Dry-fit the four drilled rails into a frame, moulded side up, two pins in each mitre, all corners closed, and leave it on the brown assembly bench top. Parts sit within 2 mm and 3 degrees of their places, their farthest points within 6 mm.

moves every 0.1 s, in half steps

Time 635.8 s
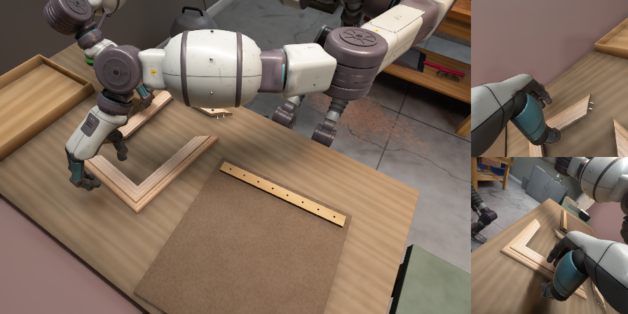C555 R432647405504600498584496445052t521522653i530594654m506594654e433595524 L427642341500600499563501578064t521484653i530400654m506400654e560590372

hold
hold
hold
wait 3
R502498499
hold
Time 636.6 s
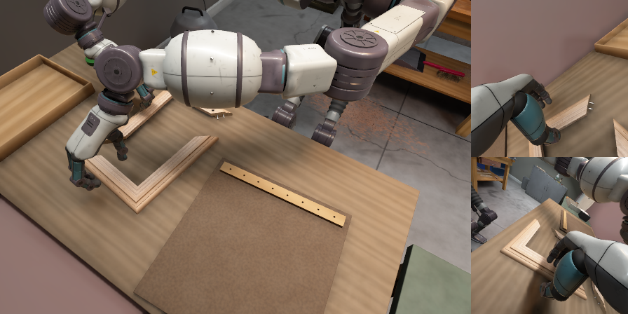C555 R432647405504600498584496445052t521522653i530594654m506594654e433595524 L427642342499600498563502578064t521484653i530400654m506400654e560590371

hold
hold
R500510500501498502500 L498514501
R502520499 L498528501499500503500
R502522499 L498534501
R502518499 L500530500499498503500
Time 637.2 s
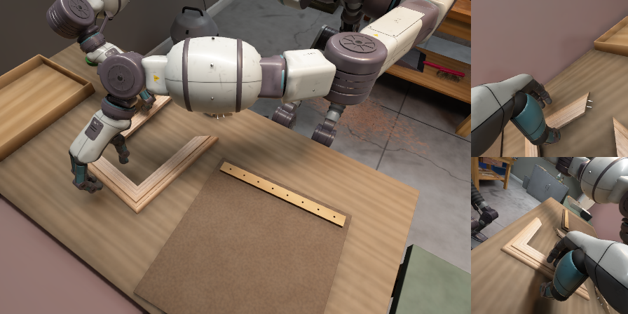C555 R432650405503600499584497446052t521522653i530594654m506594654e433596524 L427647342498600498563503578064t521484653i530400654m506400654e560592371

R500516500 L499518503
R501516502
R500518500i500500501m500501501
R498518501501500502500
hold
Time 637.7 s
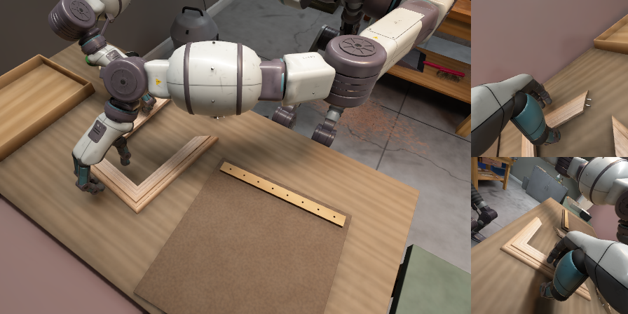C555 R432651405504600497584495446051t521522653i529593654m506593654e433597524 L427649342498600498562503578064t521484653i530400654m506400654e560594371

hold
R498518501i501502501
Rm500502501
L496504497
Rm500502501
hold
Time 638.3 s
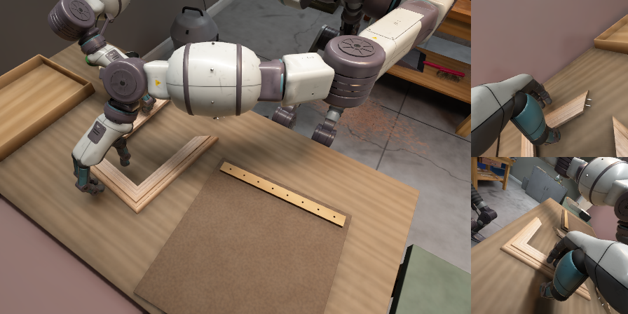C555 R432651405504600497584495446051t521522653i530593655m506594655e433597524 L426649342498600498562503578064t521484653i530400654m506400654e560594371

Ri501503501
Rm500502501
hold
L499512498t500501500i500499500m500499500
L498530496
Ri500503500 L498536496500502500500
Rm499503500 L497528499
Ri500504500 L497516499
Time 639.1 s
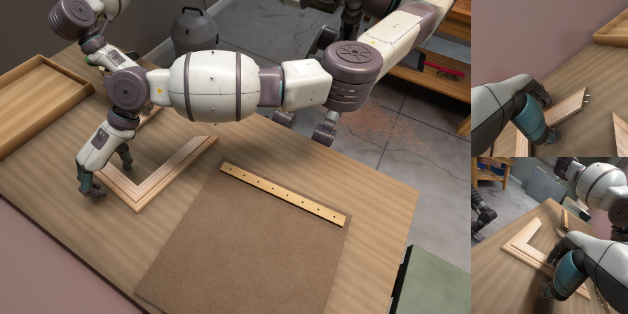C555 R432651405504600497584495446051t521522653i530593654m506594654e433597524 L426654342498600498563503578065t521485653i530399654m506399654e560597370

hold
Rm500502501 L499506498
hold
Ri501503501
Lt500501500
L497504499497500499500
Ri501504501
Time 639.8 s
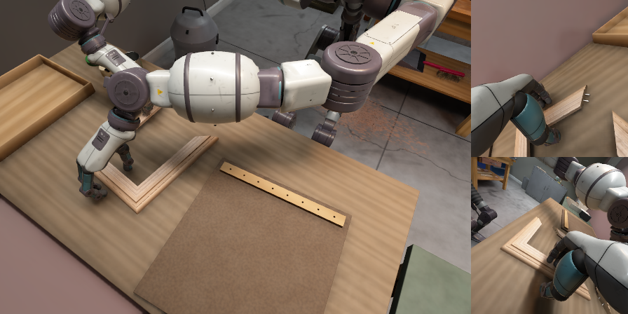C555 R432651405504600497584495446052t521522653i530594654m506595654e433597524 L426655342498600497563504578066t521485653i530399654m506399654e560598371

hold
Rm500501501 L498506496500498500500t500497500i500504500m500503500
L497506495500496500500t500495500i500505500m500505500
R500518500 Li500505500m500505500
L496504497t500495500i500505500m500505500
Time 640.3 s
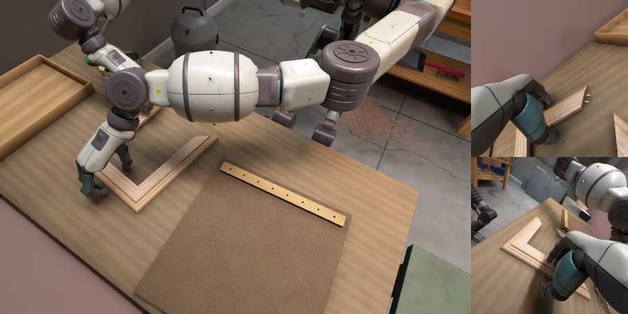C555 R432651405504600497584495446052t521522653i530594655m506595655e433597524 L426655341498600497562503579059t521483653i530404654m506404654e559598371

Lt500495500i500505500m500505500
Li500505500m500505500
Ri501505501 Lt500495500i500505500m500505500
Lt500495500i500504500m500505500
Lt500495500i500505500m500505500
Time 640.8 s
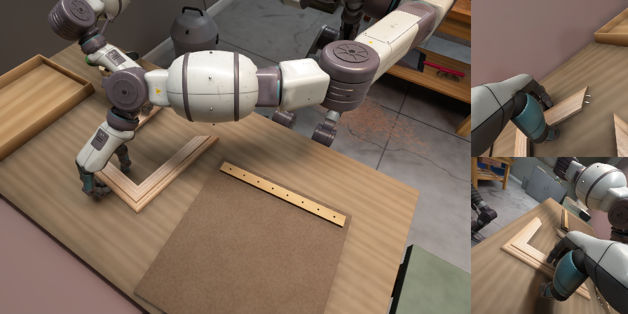C555 R432651405504600497584495446052t521522653i530594655m506595655e433597524 L426655341498600497562503579047t521478653i530412654m506412654e559598371

Lt500495500i500505500m500505500
Lt500494500i500504500m500501500
Lt500497500i500501500
Lt501492499i500503499m500502499
Lt501487498i500506499m500504499
Lt501486497i499507498m500505498
Lt501485497i499509498m500506498
Ri501506500
Rm500500501
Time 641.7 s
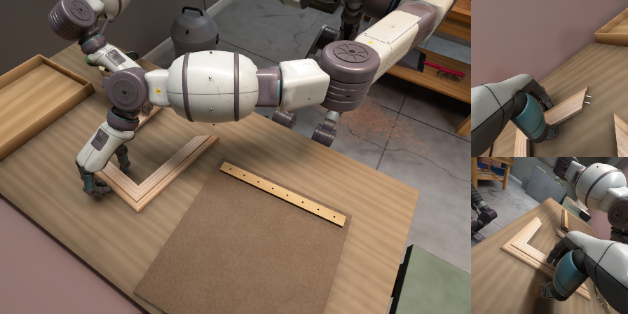C555 R432651405504600497584495446052t521522653i530594655m506595655e433597524 L426655341498600497562504579041t521476653i529415654m505414654e559598371

L497506499500498500500m501506499
Ri500504501
Ri500502501
Ri499501501 L506506503
L523506513500498500500
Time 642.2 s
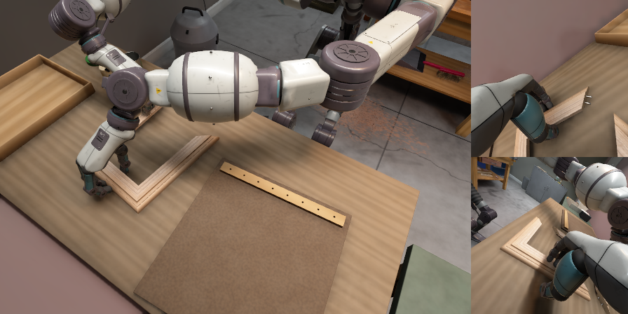C555 R432651405504600497584495446053t521522653i531597655m506594655e433597524 L426655342498600497561504579041t521475653i529415654m506414655e560597371

Ri499500500m501501500 L536506519500496500500
Ri499499500 L539506522502494499500
Rm501502500 L538506523e532516471
Ri500499500 L536506524502496499500e533524473
Ri500498500 L534506520502494499500
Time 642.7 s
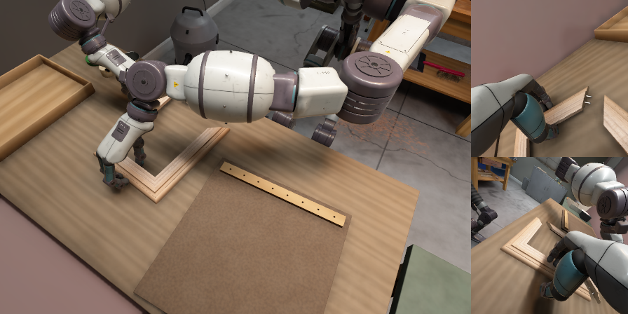C555 R433651405505600497584495446053t521522653i530597655m507594654e433597524 L436655348497600496558505581041t521475653i529415654m506414655e569599363

Rm499501501 L527506520
L517506518501498497500
Ri500497500 L503506519
L498506513
hold
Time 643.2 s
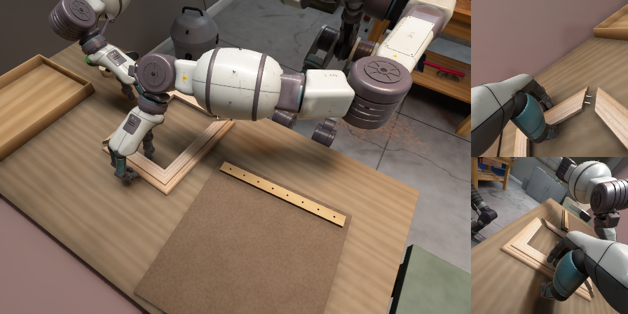C555 R433651405504600497584495446053t521522653i530596655m506594654e433597524 L440655352497600496556505583041t521475653i529415654m506414655e572599361

Ri500496499
hold
Ri500496500
Rm499502501
Ri500497500
hold
Rm500502501
hold
Ri500496500
L496506502
L495506507
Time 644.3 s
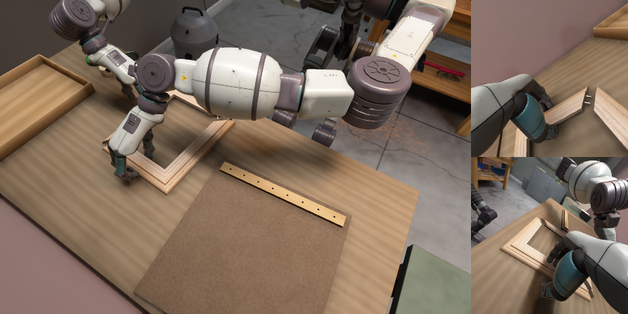C555 R433651405504600497584495446052t521522653i530594654m506594654e433597524 L440655352498600496556504583041t521475653i529415654m506414655e572599361

L494506510
L493506513
L494506510502498499500
Rm500503501
hold
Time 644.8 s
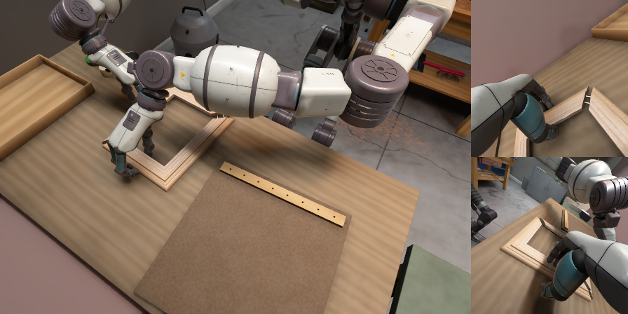C555 R433651405504600497584495446052t521522653i530595655m506594654e433597524 L440655354498600497556504583041t521475653i529415654m506414655e571599362

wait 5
Ri500495500
L497506499500502500500
Rm501503501 L496506502
L496506505
L497506506
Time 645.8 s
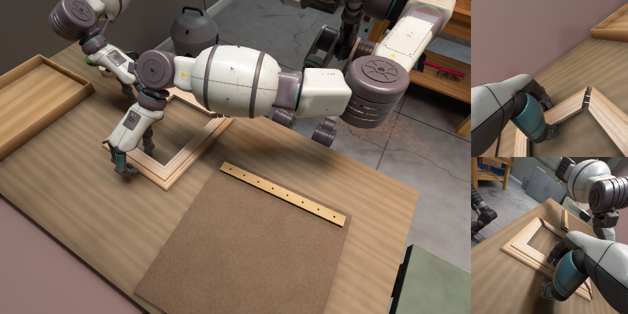C555 R433651404504600497584495446052t521522653i530594655m506595654e433597524 L440655355497600496556505583041t521475653i529415654m506414655e571599361

Rm500502501
L496506505
L493506504
hold
Rm499502501 L496506502
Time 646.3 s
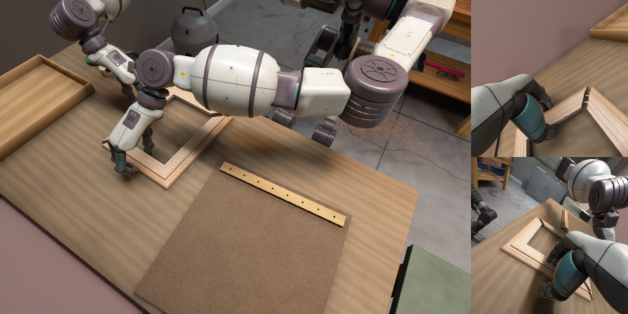C555 R433651405504600497584495446052t521522653i530594655m506595655e433597524 L439655355497600496556505583041t521475653i529415654m506414655e571599362

hold
L496506502
hold
Ri500496500
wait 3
L497506504502502499500
Ri500497499 L496506505502504499500
L493506504502504499500
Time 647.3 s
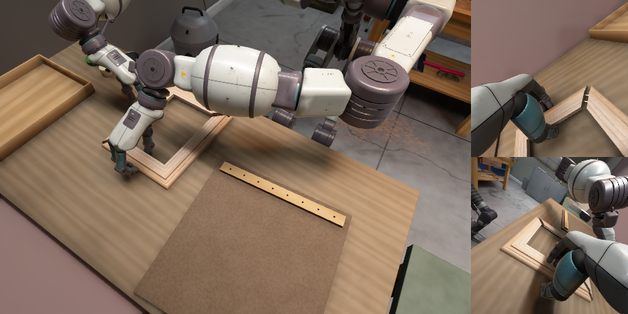C555 R433651405504600497584495446052t521522653i530594655m506595655e433597524 L439655356497600496557505582041t521475653i529414654m506414655e571600362

L489506504502504499500
Rm500501501 L491506505502506499500t500486498i501510498m499506498
L494506506
Ri500498500m500502501
hold
Ri500499500
Ri500499501 L495506503
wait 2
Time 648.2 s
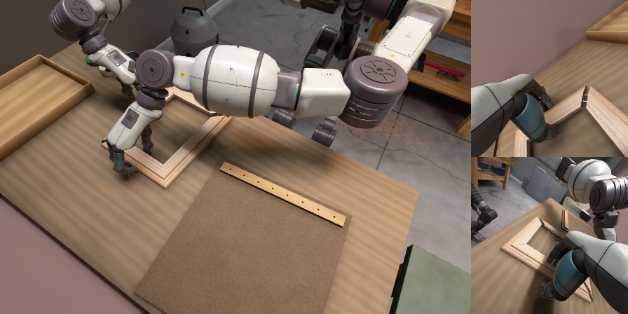C555 R433651405504600497584495446051t521522653i530593655m506594654e433597524 L438654356497600497559504581040t521475653i530414655m505415654e571600362

Ri500500501m500502501
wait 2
L496504505t500493499i500505499m500503499
Ri500501500 L495502503t501500500i500501500m500501500
R496514502 L496502502t500501500i500499500m500499500
R496508502 L498502501
R498502501 L499502498t500501500i500499500m500499500
R498496501i500500499 Li500499500m500499500
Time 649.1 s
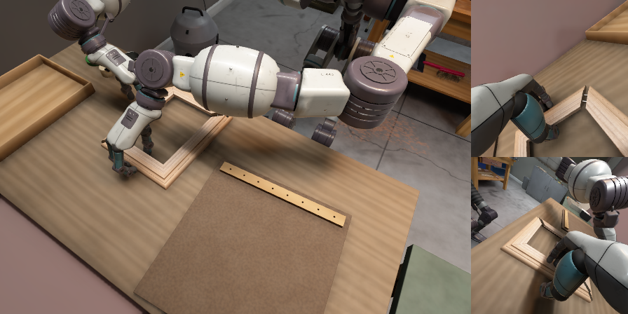C555 R432650405504600498584495446053t521522653i530594655m506596655e433597524 L438654356498600497559504580044t521477653i530412655m505413654e571600362

R498494501m500499500 Lt500505500i500495500m500494500
Lt500508500i500490500m501490500
Lt501510500i500490500m501489500
Rm500499499 Lt501505500
Lt501500500
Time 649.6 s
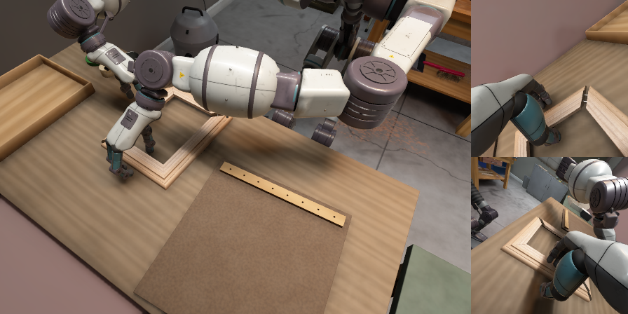C555 R432650405503600498584497446052t521522653i530594654m506595655e433596524 L438655356498600497559504580065t521487653i530402655m505402655e571600362

Lt500497500
hold
L503500501
hold
hold
hold
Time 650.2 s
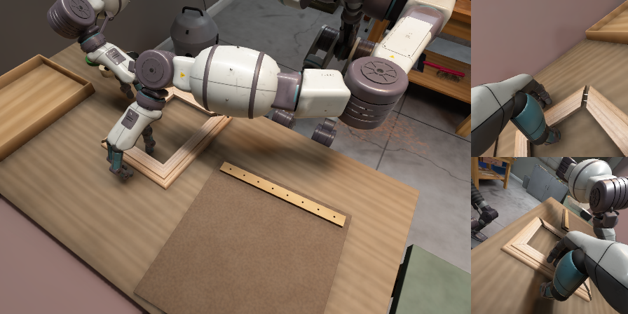C555 R432650405503600498584497446052t521522653i530594654m506594654e433596524 L439654356498600497559504580063t522484653i530401655m505401655e571600361

R500484500t500498500i500502500m500502500 L498482501t500501500i500499500m500499500e498484501
R504468500500504500500t500494500i500506500m500506500e502484504 L500462500500502500500e502472499
R521466500500516500500 L506446503500508500500
R538474499500532500500 L516444507500516500500
R557488500500548500500 L534462516500536500500
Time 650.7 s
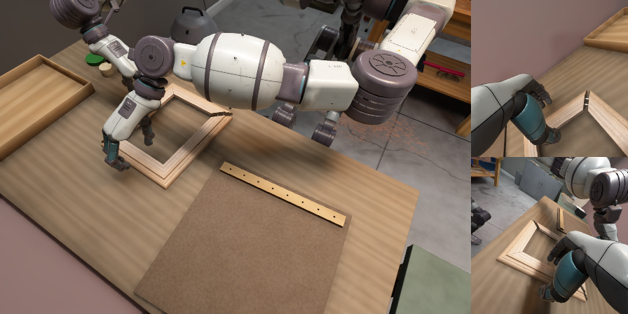C555 R436644405502600498577497436063t521517653i530599654m506600654e433594528 L440645357498600497564504577064t522484653i530401655m505400655e573594360

R569496501498560501500 L553484521500556500500e577500449
R575500500498566501500 L562498525500566500500e591512445
R577498499497564499500 L565500526503566501500e588520452
R571498500497560499500 L560502526504564500500e575524461
R566502500497558499500 L555502525504562500500e563524470
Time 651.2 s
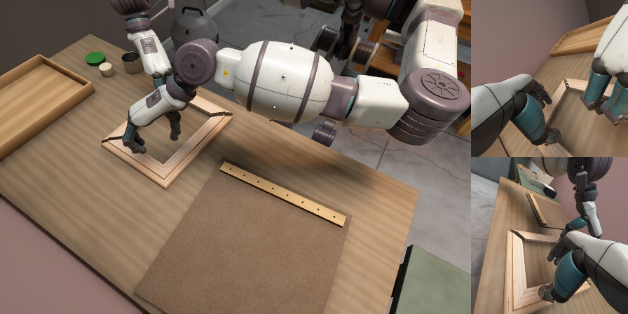C555 R453643405501600498536497407063t521516653i530600654m506600654e436593543 L453643363496600497593504537064t522484653i530400655m505400655e594597348

R564500501498556501500 L553502526502560499500
R564500501500556500500 L553500526502558499500
R566500500500556500500 L555502525502560499500
R568500499498558501500 L556502524504562498500
R568500499498560501500 L556504524504564498500e527532492
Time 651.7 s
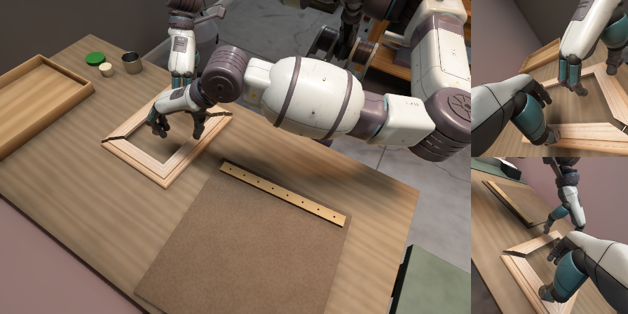C555 R472643406499600497480497402063t521516653i530600654m506600654e436592541 L469643371496600499597504478064t522484653i530400655m505400655e607604344

R561500499498554501500 L549502523504556498500e516524496
R551500497500544500500 L541500521502546499500
R536500499500530500500 L529500516502534499500
R522500499500520500500 L519502510502524499500
R509500500 L509504504
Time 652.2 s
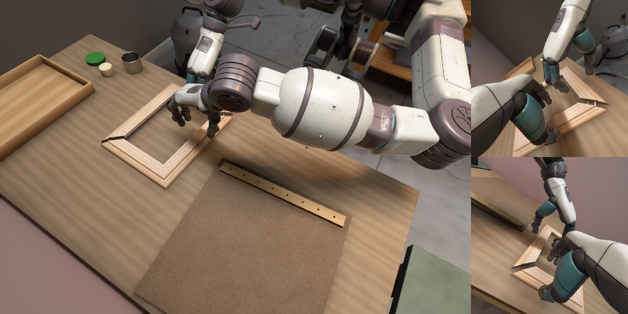C555 R483643406498600496447495415063t521516653i530600654m506600654e434588527 L479643375496600501582504443064t522484653i530400655m505400655e610610343

R504500500
R501500502502500499500 L500500500502500499500
hold
hold
hold
hold
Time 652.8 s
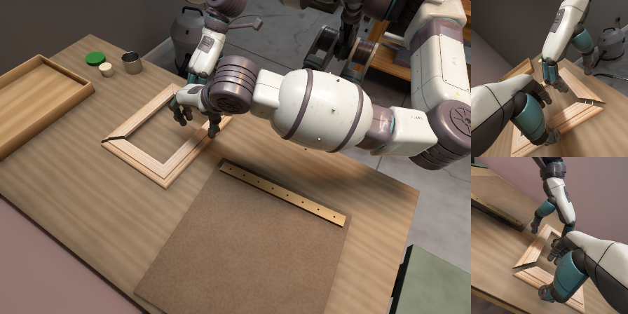C555 R484643406498600497446496416063t521516653i530600654m506600654e434588526 L479643376496600502581504442064t522484653i530400655m505400655e610610343

R504520500t500498500i500501500m500501500 L505518497499498498500t500501500i500498500m500499500
R506538499 L511536494499496498500
R504552500t500499500 L508552493e512518498
R502552499 L504552495
R500540500501502502500 L502540499
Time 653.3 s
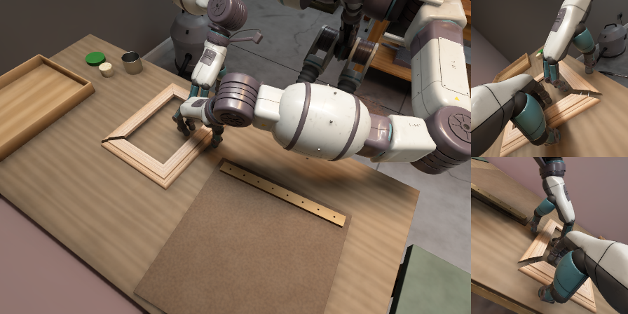C555 R485654406498600497446496416066t521515653i530601654m506601654e433592525 L481653374497600502582503443066t522485653i530399655m505399655e612614343

R498522501 L501524502
R501508502500500500500
hold
R500502500
hold
L500504500
hold
Rt500499500
hold
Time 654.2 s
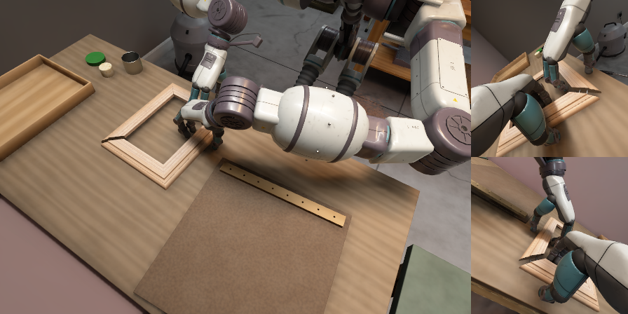C555 R485655406498600497445497416065t521515653i530601654m506601654e433593524 L481655375497600501582503443066t521485653i530399655m505399655e612616343

R499502498t500502500i500498500m500498500 L500504500500498500500t500498500i500502500m500502500
R496502497500502500500t500505500i500495500m500495500 L498502501500496500500t500495500i500505500m500505500
R495502496500504500500 L495502503502496499500
Rt500505500i500496500m500495500 Lt501495500i500505500m500505500
Rt500501500i500500501m500500501 L497502499501498502500t500496500
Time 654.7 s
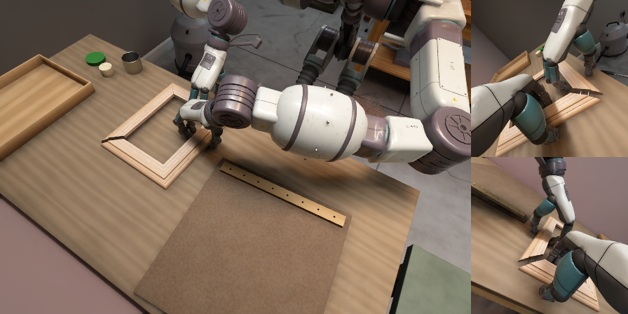C555 R485655405498600498444497417057t521518653i530595654m506595654e433593524 L480655375498600502583502445057t521482653i530404655m505405655e611615343

Rt501505500i500498500m500499500 Lm500501500
Rt501509500i500495500m500498500 L500502500t501492499i500505499m500502499
Rt501514499i500492499m500496499 Lt501488498i500508499m500504499
Rt501513498i500492499m500495499 Lt501487498i500508499m500505499
Rt500511498i500493499m500494499 Lt500490499i500507500m500505500
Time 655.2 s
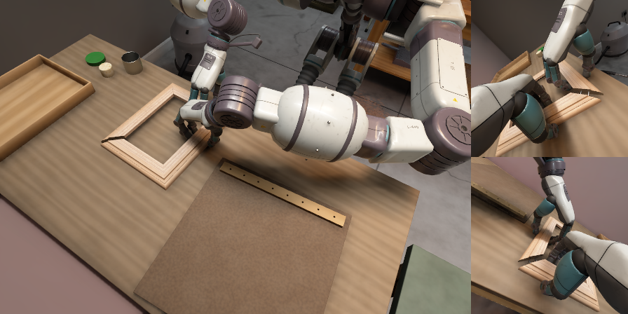C555 R485655405498600498444497417043t522528652i530590654m506592654e433593524 L480655375497600502584503445043t522473652i530411654m506409654e612616343

Ri500493499m500495499 Lt500491499i500507499m500504500
Rt500509499i500492499 Lt500490499m500504500
Rt500510499m500496500 Lt501489498i499508498m500505499
hold
Rt501511498i500492499m500495499
Li500508499
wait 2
L502502499500502500500
R499502498500502500500
hold
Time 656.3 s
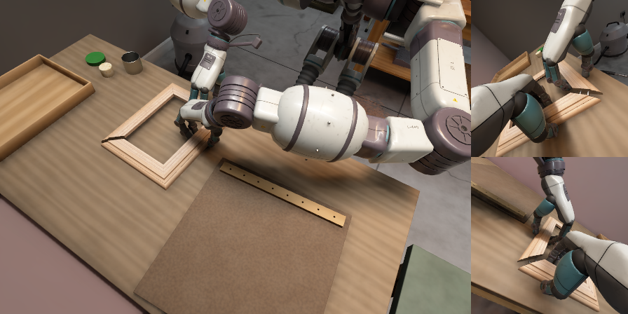C555 R484655405498600497444497418041t522528653i530589654m506590654e433593523 L480655375497600502583503445041t522473653i530412655m505411654e612616343

hold
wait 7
R499502498498502501500 L501502497
R498502496 L501502497500502500500
R498502496500502500500
hold
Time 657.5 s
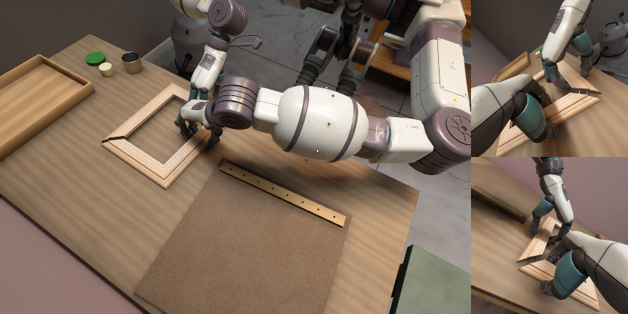C555 R484655405498600497442496418041t522527653i530588654m506590654e433593523 L480655375497600502583503444041t522473653i530412655m505411654e612616343

hold
hold
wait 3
L500502500500498500500
L498502501
L496502502500498500500
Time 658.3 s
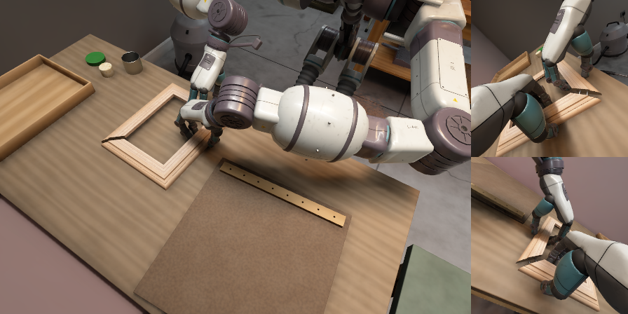C555 R484655405498600497442497419041t522527653i530588654m506590654e433593523 L480655375497600502583503445041t522473653i530412654m505411654e612616343

hold
R498502496500502500500
R497502495500504500500
L498502501500498500500
L496502502
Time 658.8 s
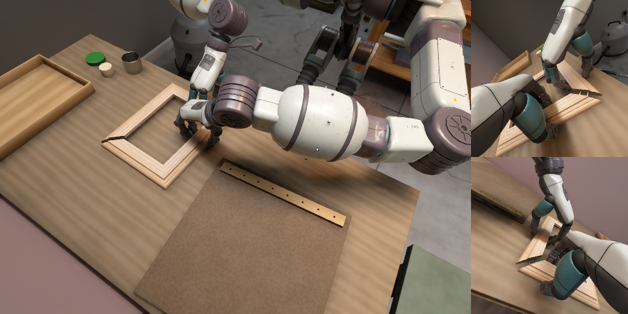C555 R484655404498600498441497419041t521526653i530587654m506589654e433593522 L480655375498600501584503446042t521474653i530413654m505411654e612615343

L496502502500498500500
R496500497498502501500t503512498m500497499
hold
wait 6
R499502498
R500502500500498500500
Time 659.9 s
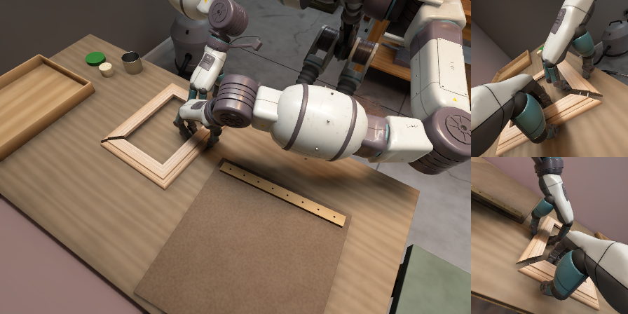C555 R484655404498600497440497420041t521526653i530587654m506589654e433593522 L480655375498600501584503446042t521474653i530413654m505411654e612615343

R501502502
R501502502500498500500t504513498
hold
R501500502498498501500
hold
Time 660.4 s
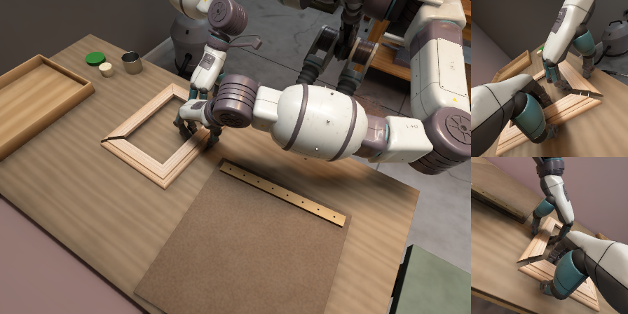C555 R484655405498600497442496418041t523527653i530588654m506589654e433593523 L480655375498600501584503446042t521474653i530413654m505411654e612615343

hold
R500502500
Lt503487498
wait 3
R499502498
R498502496500502500500 L498502501
R498502496500504500500
R498502496500504500500t502512498i499493498
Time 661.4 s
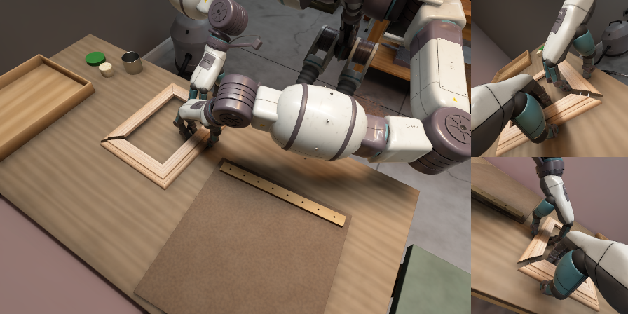C555 R484655405498600497441496419041t522527653i530588654m506589654e433593522 L480655375498600501584503446042t521474653i530413654m505411654e612615343

R497502495500504500500
hold
hold
R496502497501502502500
hold
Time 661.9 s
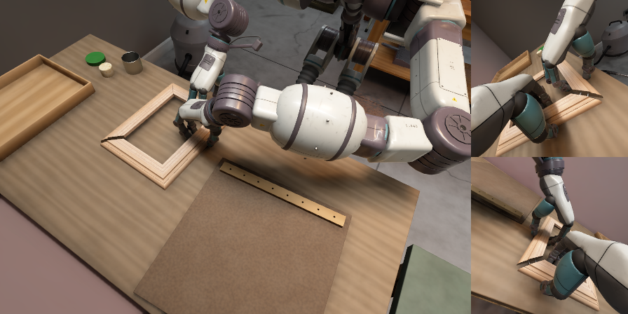C555 R484655404498600498440497420041t522526653i530587654m506589654e433593521 L479655375498600501584503446041t521474653i530413654m505411654e611615343

hold
hold
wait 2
R496502497498502501500 L500502500
R495502496498504501500
R495502496500504500500
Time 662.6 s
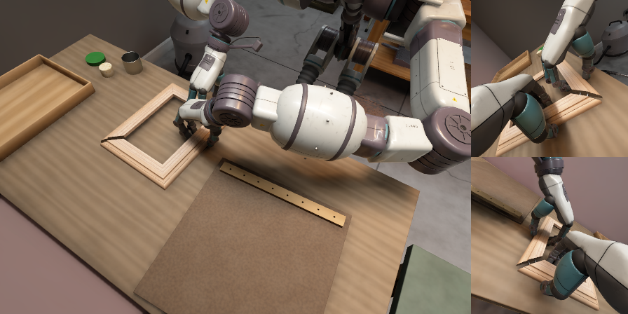C555 R484655404497600497439496421041t522526653i530587654m506589654e433593521 L479655375498600501584503446041t521474653i530413654m505411654e611615343

R495502496500504500500
L500502500500498500500
L498502501
hold
R498502496
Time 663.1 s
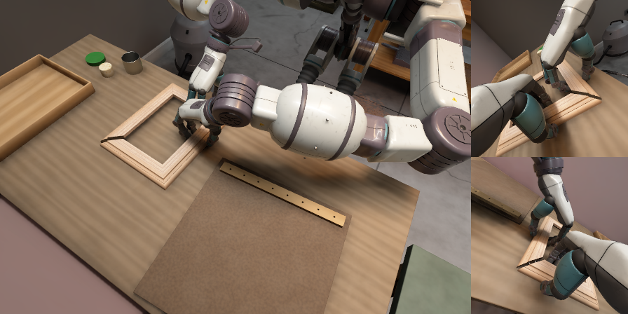C555 R483655403498600498438497421041t522526653i530587654m506589654e433593520 L479655375498600501585503447041t521473653i530413654m505411654e611615343

L500502500501498502500
hold
L498502501
L498502501
R498502501
hold
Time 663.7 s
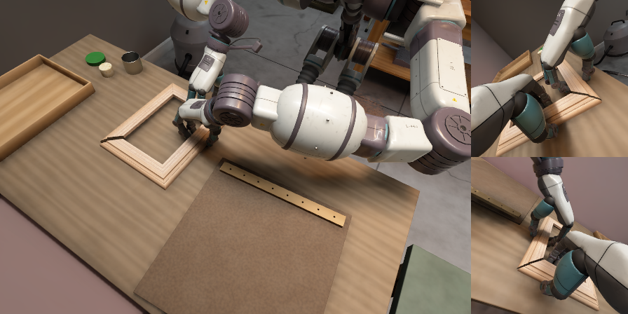C555 R483655403498600498438497421041t522527653i530588654m506589654e433593520 L479655376497600501585503447041t522473653i530412654m505411654e612615343

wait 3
R500500500t501506499i500497500m500498500 L500500500t502494499i500504499m500502499
R500498500t500499500i500499500m500499500 L500498500t501500500i500501500m500501500
Ri500501500m500501500 Lt500501500i500499500m500499500
Rt500499500
Ri500501500m500501500 Lt500501500i500499500m500499500
Rt500499500i500501500m500502500 Li500499500m500498500
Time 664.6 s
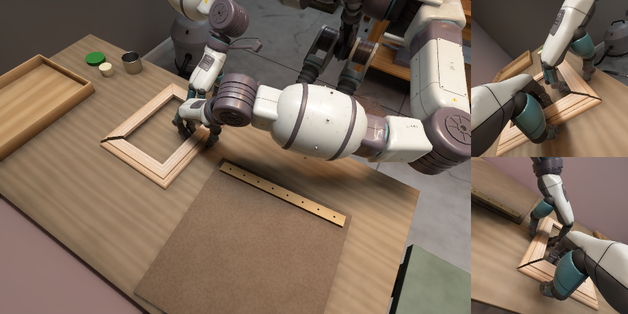C555 R483655403497600498438496422045t522525653i530589654m506591654e433593520 L479654376497600501585503448045t521475653i530411655m505410654e612615343

Rt500495500i500505500m500505500 Lt500505500i500494500m500495500
Rt500492500i500508500m500507500 Lt500507500i500491500m500493500
Rt500494500 Li500493500
Lt500503500
R500496500 L500498500
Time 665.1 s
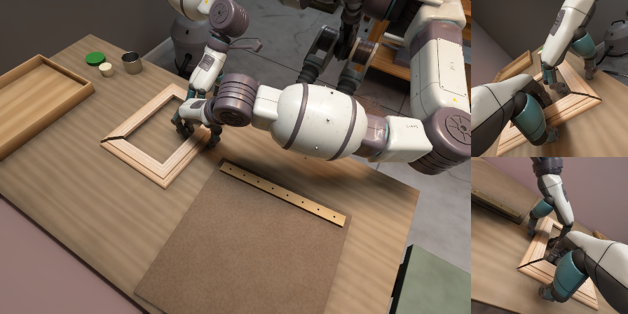C555 R483655403497600497438496422059t522518653i530597654m506598654e433593520 L479654376497600502585503448059t521482653i530402655m505403654e612615343

R500482500 L500482500
R497464499e503480505 L499462498500498500500e495474498
R485452497500498500500i500501500 L499452494500490500500e503466496
R467454493500496500500t500503500i500499500m500499500 L499454487500480500500t500497500i500502500m501502500e511464494
R435472485500492500500t500507500i500495500m500495500 L496472472501462497500t500494500i500505500m501505500
